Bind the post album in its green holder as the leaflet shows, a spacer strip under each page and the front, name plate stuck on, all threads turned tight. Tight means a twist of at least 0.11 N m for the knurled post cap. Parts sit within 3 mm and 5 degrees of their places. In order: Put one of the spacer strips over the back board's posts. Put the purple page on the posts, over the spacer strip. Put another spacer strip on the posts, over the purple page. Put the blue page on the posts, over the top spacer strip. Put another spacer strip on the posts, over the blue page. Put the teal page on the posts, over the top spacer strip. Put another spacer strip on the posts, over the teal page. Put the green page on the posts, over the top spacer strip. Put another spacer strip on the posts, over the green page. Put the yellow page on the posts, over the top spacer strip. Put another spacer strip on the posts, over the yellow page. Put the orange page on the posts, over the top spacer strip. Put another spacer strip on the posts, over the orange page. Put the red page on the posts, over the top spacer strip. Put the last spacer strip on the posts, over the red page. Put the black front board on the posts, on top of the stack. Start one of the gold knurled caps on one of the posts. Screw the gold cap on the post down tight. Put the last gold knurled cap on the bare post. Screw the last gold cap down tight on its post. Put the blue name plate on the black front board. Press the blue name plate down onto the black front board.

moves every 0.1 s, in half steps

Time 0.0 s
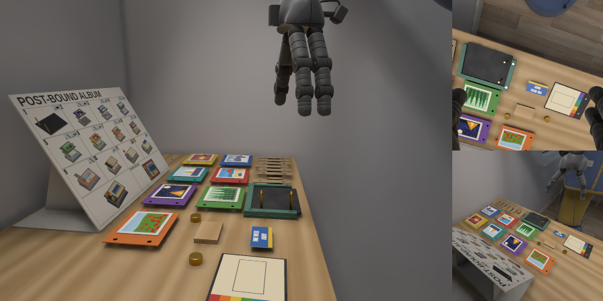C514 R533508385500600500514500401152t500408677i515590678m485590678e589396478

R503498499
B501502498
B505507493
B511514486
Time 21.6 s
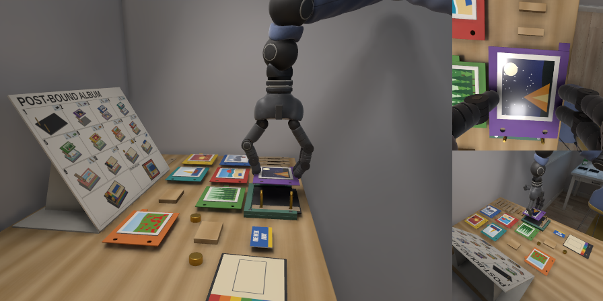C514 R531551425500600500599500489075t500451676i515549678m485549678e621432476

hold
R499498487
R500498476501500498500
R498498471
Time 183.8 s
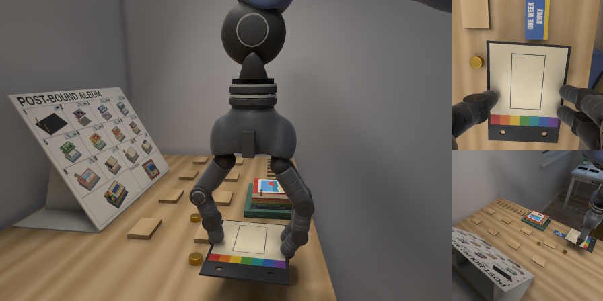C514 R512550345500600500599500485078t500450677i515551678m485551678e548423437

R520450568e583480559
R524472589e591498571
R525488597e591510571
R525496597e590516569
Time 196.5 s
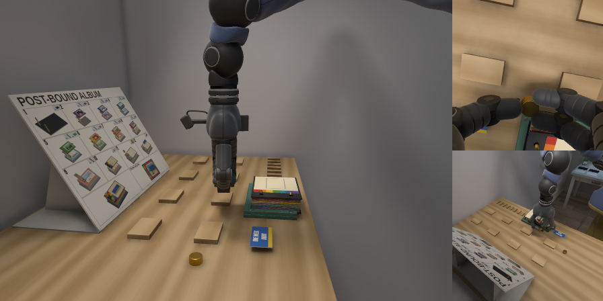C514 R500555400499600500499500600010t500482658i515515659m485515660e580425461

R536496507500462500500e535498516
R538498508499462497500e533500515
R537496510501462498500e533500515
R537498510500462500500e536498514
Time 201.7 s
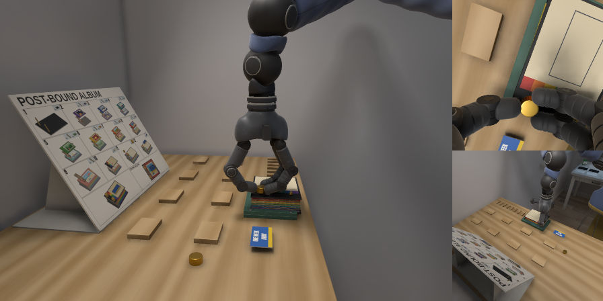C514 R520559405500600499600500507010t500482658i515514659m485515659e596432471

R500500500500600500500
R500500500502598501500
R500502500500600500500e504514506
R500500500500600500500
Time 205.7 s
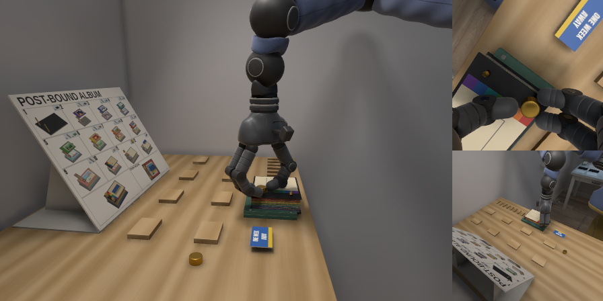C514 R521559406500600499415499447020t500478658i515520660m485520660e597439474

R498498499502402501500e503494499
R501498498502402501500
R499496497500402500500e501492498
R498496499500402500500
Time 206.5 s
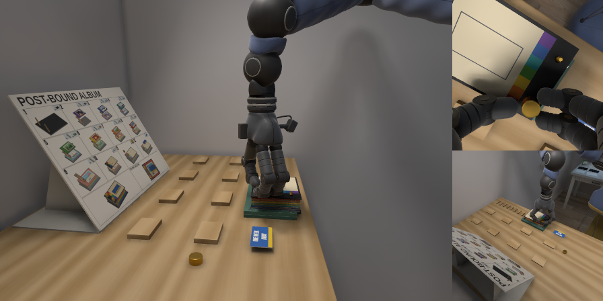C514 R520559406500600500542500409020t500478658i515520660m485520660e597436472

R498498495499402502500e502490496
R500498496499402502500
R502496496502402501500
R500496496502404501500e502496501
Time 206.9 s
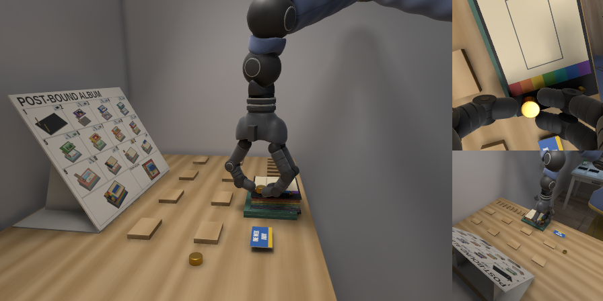C514 R520560406500600499588500452020t500478658i515520660m485520660e596433471

R500496496500402500500
R501496494500404500500e503494499
R501498494500402500500
R502498496500402500500e503492499
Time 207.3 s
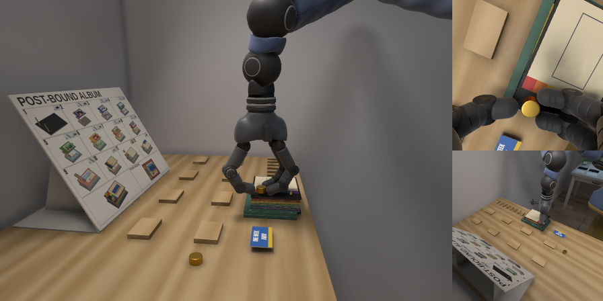C514 R520559405500600500595500532020t500478658i515520660m485520660e595431470

R502498496499402502500
R502496495499404502500e505494498
R502498495500404500500
R502496496500402500500e503494499
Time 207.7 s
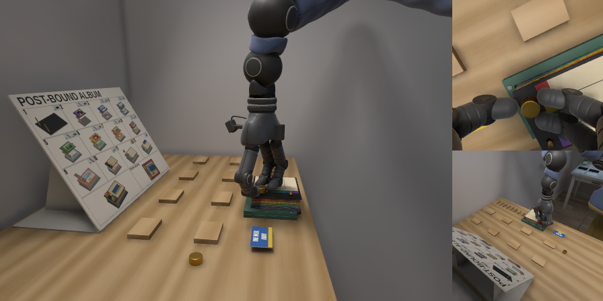C514 R520559404500600500558501582020t500478658i515520660m485520660e595429469

R503498499500402500500
R503498499500416500500e504494500
R503498497500452500500
hold
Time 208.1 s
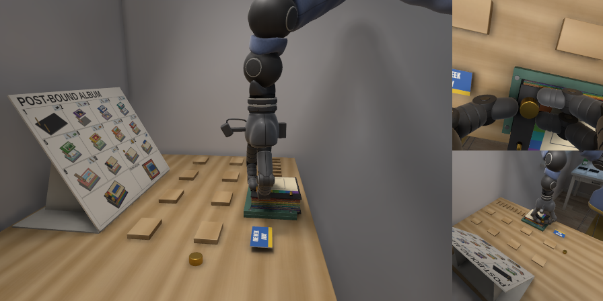C514 R520560405500600500495500600020t500478658i515520660m485520660e595427469

R502496496499498502500
hold
hold
R499498497
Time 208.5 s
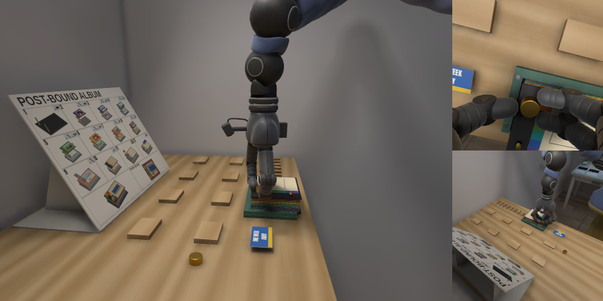C514 R521559404499600499494501600020t500478658i515520660m485520660e596428469

hold
R497498497
hold
hold
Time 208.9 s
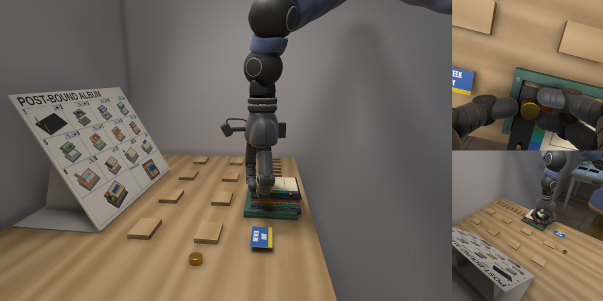C514 R520560404499600499494501600020t500478658i515520660m485520660e595428469

Rt500502500i500498500m500499500
Rt500505500i500495500m500495500
Rt500505500
R502496496t500504500i500495500m500495500
Rt500499500i500495500m500501500
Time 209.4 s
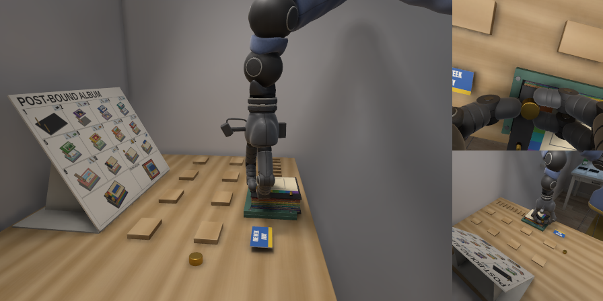C514 R520559404499600499494501600013t500481659i515516660m485517660e596428469

Rt500498500i500495500
R501498498t500501499i500500499m500498499
Rt500504498i500499498m500496498
Rm500496499
R502498496503512499500t500503499
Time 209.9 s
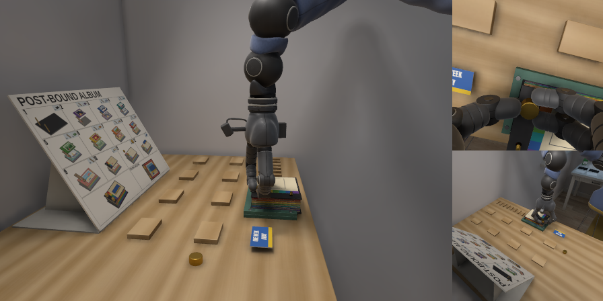C514 R520559404499600499494501600011t500482658i515513659m485517660e596428469

R501498498503528499500m500497499
R499498497500554500500t500503498i500498499m500496498
R499498497500580500500e505514509
R500498500500594500500t500504498e503508503
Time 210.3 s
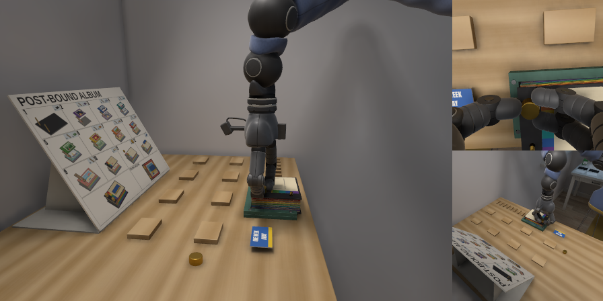C514 R520560404500600500532500595010t500482658i515513659m485517660e595429469

R498498499500598500500i500498499m500495498
R499498497500598500500t500504498i500497499
R501498498500598500500t500504498e504512506
R501498498500596500500t500505498m500494498
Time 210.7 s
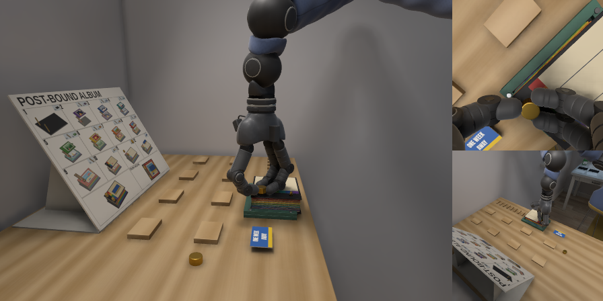C514 R520560405499600499587501549009t500483658i515513659m485517660e595431470

R499496497501596498500
R501498498501598498500e502514505
R501498498500598500500
R501496498502598501500e506512507
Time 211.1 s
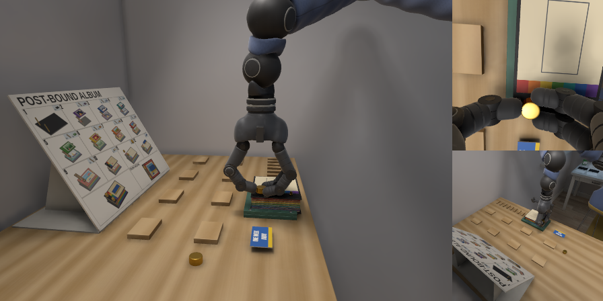C514 R520560405500600499599500489009t500483658i515513659m485516660e596433471

R501498498500598500500
R501498498501598498500e502510505
R501498498501598498500
R501496498501598498500e502510505
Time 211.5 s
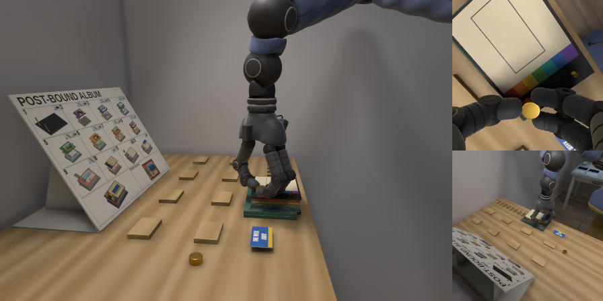C514 R520560406500600500559500419009t500483658i515513659m485516660e596435472

R501496498500598500500
R501498498500598500500e505510504
R502498496500596500500m500493496
R502496496500596500500
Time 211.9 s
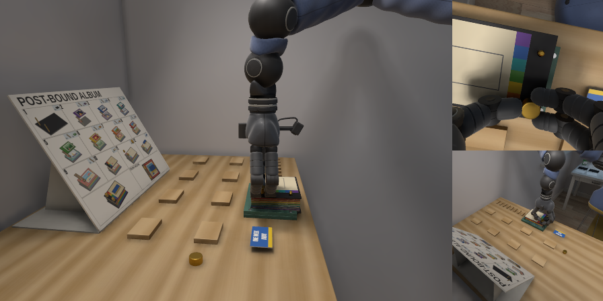C514 R520560406499600500491499400009t500483658i515513659m485516660e597437473

R502498496501598498500e502512505
R502498496501598498500
R499496497500598500500e504506502
R499498497500598500500
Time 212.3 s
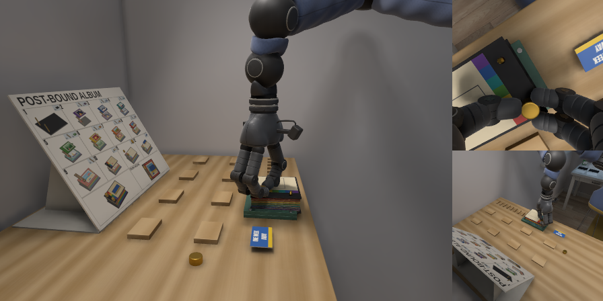C514 R521560405499600500428499431009t500483658i515513659m485516660e597438474

R502498496500600500500
R502498496500598500500e503512503
R499496497500596500500
R497496497500598500500e503510503
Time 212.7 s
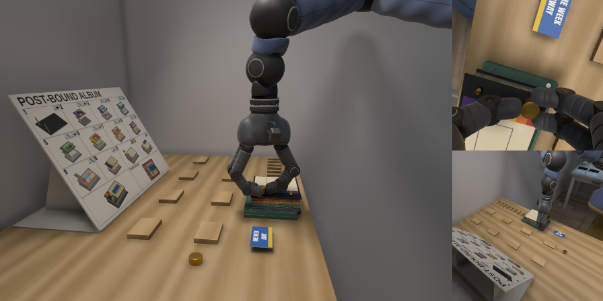C514 R521560405499600500400499497009t500483658i515513659m485516660e597440474

R497496497500590500500
R499496497500554500500
R501496498500518500500
hold
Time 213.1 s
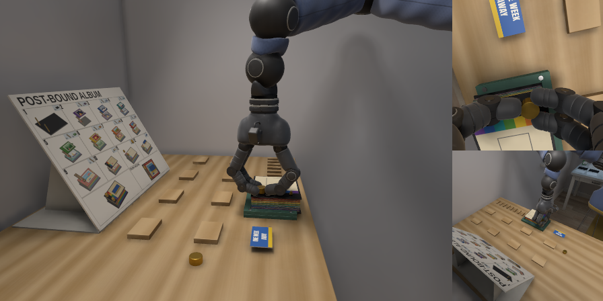C514 R521560405499600500408500539009t500483658i515512659m485516660e597441475

Rt500504498i500499500m500495497
Rt500503499i500500501m500496498
hold
Ri500499500
R501496498
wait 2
Rt500503499m500497499
Rt500501500i500499500m500499500
Rt500499500i500501500m500501500
Rt500498500i500503500m500502500
Rt500496500i500504500m500503500
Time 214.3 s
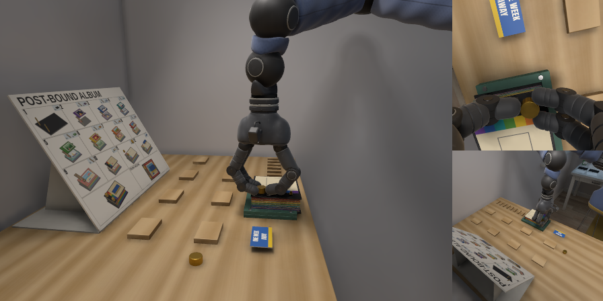C514 R521560405499600500408500538012t500481659i515514660m485517661e597441475

Rt500496500i500504500m500504500
Ri500504500
Rt500499500i500504500m500501500
hold
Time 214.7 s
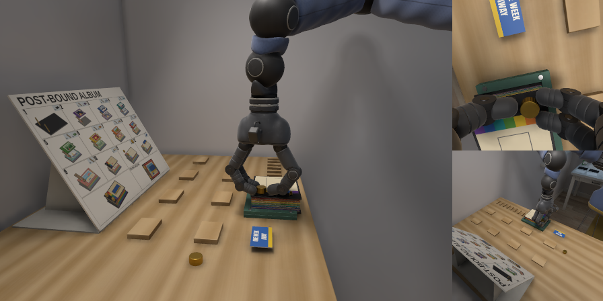C514 R521560405499600500408500538020t500477659i515519660m485521661e597441475

hold
R501496498500496500500
R501496498500482500500
R501498498500462500500e503496499
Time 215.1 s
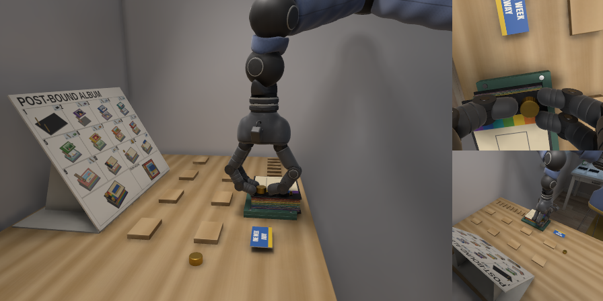C514 R521559405499600499406500533020t500477659i515520660m485520661e597441475

R501498498500436500500
R501496498502414501500
R501496498502404501500e504498502
R500498500500402500500e504494500
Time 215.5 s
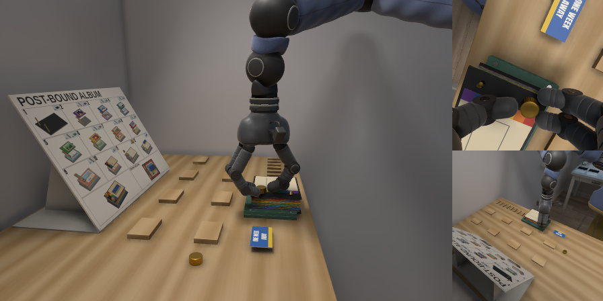C514 R521559405499600500405500467020t500477659i515520660m485520661e597440474

R500498500500404500500
R500498500500404500500e506496501
R500498500500402500500
R498496499500402500500e503496499
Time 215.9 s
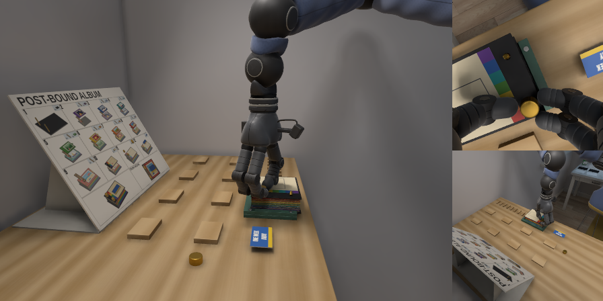C514 R521560406500600500451500413020t500477659i515520660m485520661e597438474

R499496497500404500500
R499496497500404500500e501494498
R499498497500404500500
R497496497499402502500e502492496
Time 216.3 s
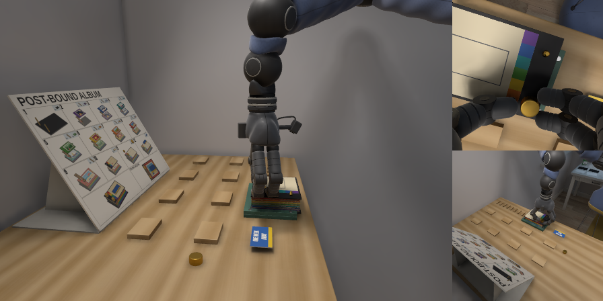C514 R520560406500600500520500402020t500477659i515520660m485520661e597436473

R498498495499402502500
R500496496502404501500
R500498496502404501500e497494497
R500498496500404500500
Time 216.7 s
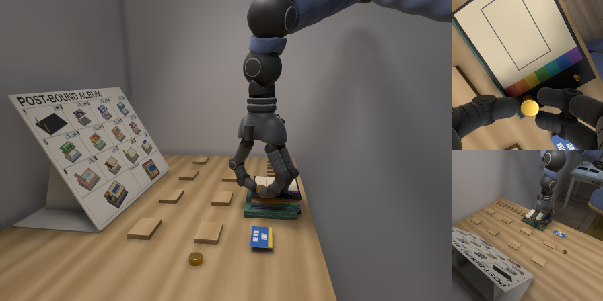C514 R520559406500600500575500433020t500477659i515520660m485520661e596434472

R500498496500404500500
R500498496500402500500e502498501
R500496496499404502500e501490494
R500496496499402502500
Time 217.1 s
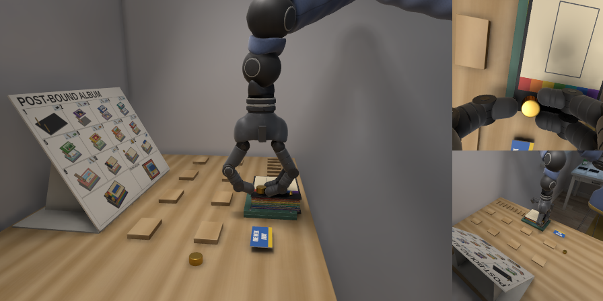C514 R520559405500600500600501508020t500477659i515520660m485520661e596432471

R502496495500404500500
R502498495500404500500e501496498
R502498496500402500500
R502498496501404503500e503494497
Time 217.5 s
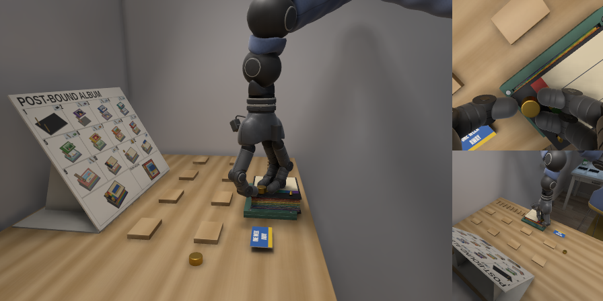C514 R520560405500600500569500572020t500477659i515520660m485520661e595431470

R502496496499404502500
R502496496500402500500e503494499
R503498497500402500500
R503498497500426500500
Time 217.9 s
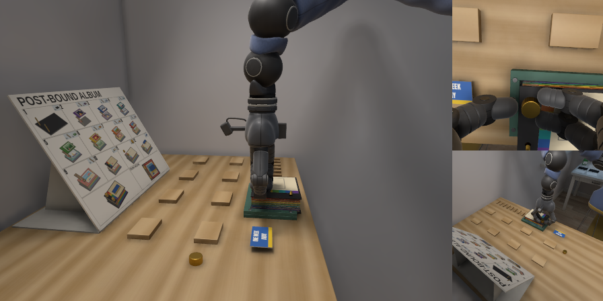C514 R520559404500600500513500599020t500477659i515520660m485520661e595429469

R503498497500464500500e504498500
hold
hold
R499496497
hold
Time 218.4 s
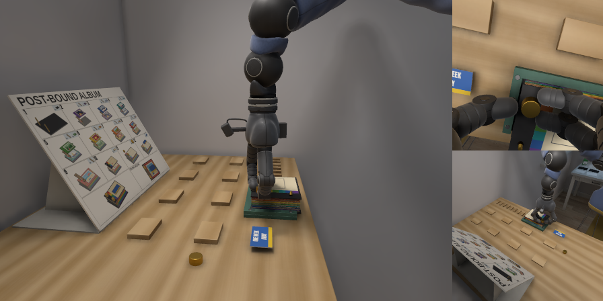C514 R520560404500600500497500600020t500477659i515520660m485520661e595428469

Rt500506500i500495500m500495500
hold
R499496497t500506500i500495500m500494500
Rt500501499i500495499m500499499
Rt500501498i500499499m500498498
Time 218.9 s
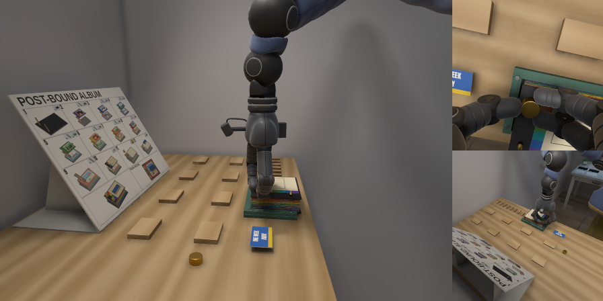C514 R520559405500600500497500600012t500482659i515515660m485517661e595428469

Rt500503497i500498498m500496497
R500498496500502500500t500505497i500497498m500494497
R500498496500516500500
R499498497502536501500t500505498i500496499m500494498
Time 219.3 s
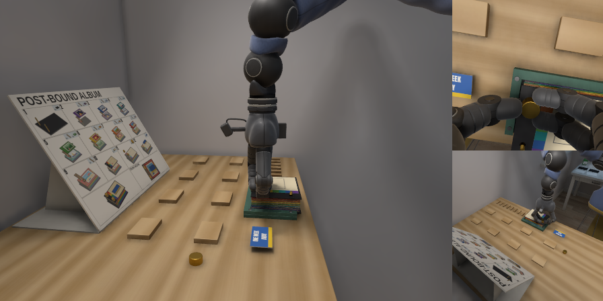C514 R520560404500600499505501600010t500483658i515515659m485516660e595428469

R499498497502562501500
R499498497500584500500e504510506
R498498499500596500500m500493497
R498498499501598498500
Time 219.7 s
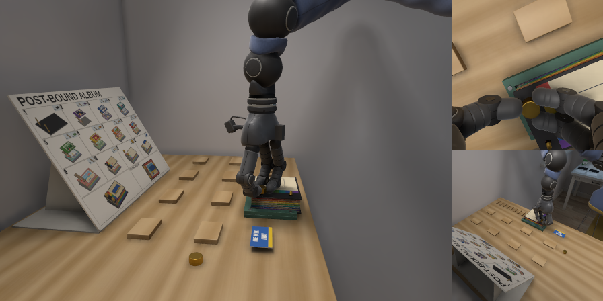C514 R520560405499600500555501583009t500483658i515514660m485516660e595430470

R500498500500598500500e502514505
R498498499500598500500
R501498498500598500500e504512506
R501498498500596500500
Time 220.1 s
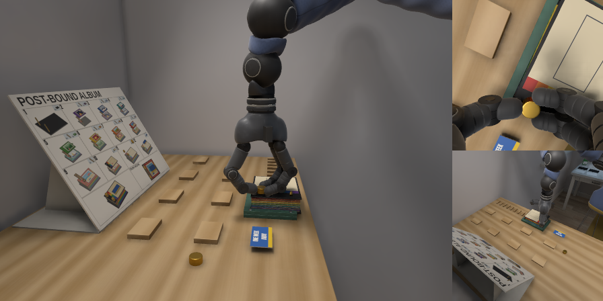C514 R520560405499600500599501517009t500483658i515514660m485516660e595432471

R500498500500596500500e506514507
R500498500501596498500
R501496498501598498500e504510506
R501498498500598500500
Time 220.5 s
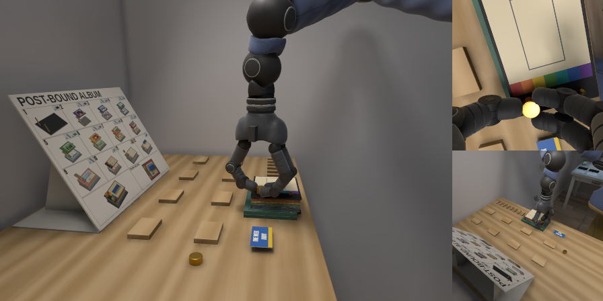C514 R520560406500600500585500447009t500483658i515514660m485516660e596434472

R503498499500598500500e507512508
R503498499500596500500
R501498498501596498500e504510506
R501498498501598498500
